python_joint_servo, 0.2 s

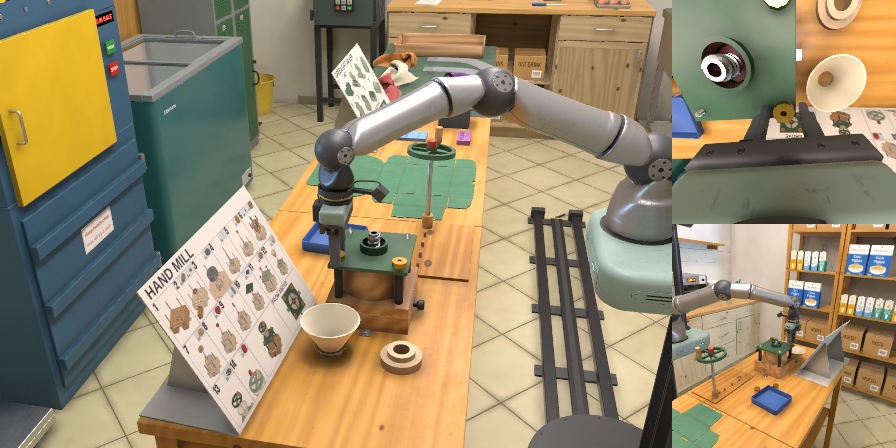R joints -7 62 46 54 -41 77 -138, 658 300 162, 0 0 -100, -4 100 0, 42. Torso joints 575. Base. Camera 382 1473 851, 20 -87 -46, -98 -22 -2
arm.servo_j([-0.126, 1.088, 0.799, 0.943, -0.711, 1.340, -2.416])
arm.gripper.move(0.042)
torso.move(0.575)
base.move(0.000, 0.000, 0.000)

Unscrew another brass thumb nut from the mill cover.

arm.servo_j([-0.156, 1.064, 0.714, 0.941, -0.634, 1.319, -1.979])
